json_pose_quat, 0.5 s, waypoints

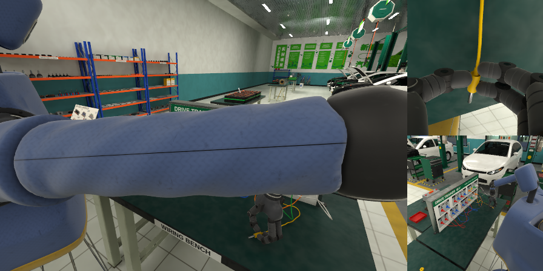R 709 -369 37, -16 2 -99, -11 -99 0, 5, tips 0 -15 158, 15 12 159, -15 12 160. Base. Camera 221 -688 642, 53 78 -34, 83 -56 1
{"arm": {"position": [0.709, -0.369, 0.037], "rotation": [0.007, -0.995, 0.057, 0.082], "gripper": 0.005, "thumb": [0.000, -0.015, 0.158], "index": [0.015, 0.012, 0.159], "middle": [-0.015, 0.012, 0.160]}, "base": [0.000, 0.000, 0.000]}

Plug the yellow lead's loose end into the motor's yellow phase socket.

{"arm": {"position": [0.745, -0.349, 0.123], "rotation": [0.031, -0.921, 0.380, 0.075], "gripper": 0.000, "thumb": [0.000, 0.003, 0.146], "index": [0.015, -0.001, 0.151], "middle": [-0.015, -0.005, 0.151]}}
